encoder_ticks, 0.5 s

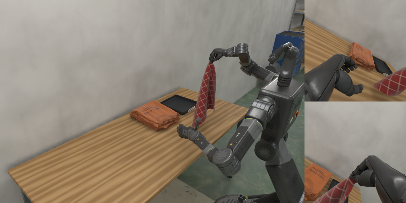R joints 94 26 -52 118 38 -109 61, 479 -89 539, 53 0 -85, 85 0 53, 0, tips 12 50 123, 22 45 124, 3 56 128, -13 47 121, -28 49 109. L joints -1 65 -28 117 8 -8 123, 434 214 166, 32 -87 -37, -94 -34 -1, 50, tips 15 -14 124, 21 -79 126, 4 -79 125, -13 -80 122, -28 -81 110. Torso joints 365. Base. Camera -282 1371 992, 60 -67 -43, -74 -67 2
3115,2349,1462,3387,2475,809,2743,0,12,50,123,22,45,124,3,56,128,-13,47,121,-28,49,109,2041,2786,1727,3377,2142,1957,3448,50,15,-14,124,21,-79,126,4,-79,125,-13,-80,122,-28,-81,110,365,0,0,2048

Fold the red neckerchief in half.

3116,2349,1461,3387,2475,809,2744,1,17,62,118,20,37,120,5,44,123,-13,48,121,-28,49,109,2041,2786,1727,3377,2142,1957,3448,50,15,-15,124,21,-79,126,4,-80,125,-13,-80,122,-28,-81,109,365,0,0,2048
